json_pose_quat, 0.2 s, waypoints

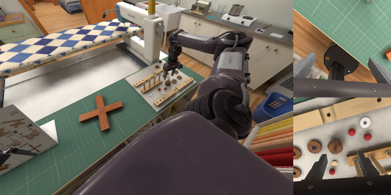R 417 -595 126, 0 1 -100, 26 97 1, 62. L 386 263 264, 0 0 -100, 50 -87 0, 110. Base. Head -44 54. Camera 107 -53 658, 42 -40 -81, -69 -72 0
{"right": {"position": [0.417, -0.595, 0.126], "rotation": [0.000, 0.131, 0.991, 0.004], "gripper": 0.062}, "left": {"position": [0.386, 0.263, 0.264], "rotation": [0.000, 0.966, 0.259, -0.001], "gripper": 0.110}, "base": [0.000, 0.000, 0.000], "head": [-0.764, 0.943]}

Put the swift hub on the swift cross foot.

{"right": {"position": [0.414, -0.619, 0.128], "rotation": [0.001, 0.126, 0.992, 0.004]}, "left": {"rotation": [0.001, 0.966, 0.259, -0.001]}}
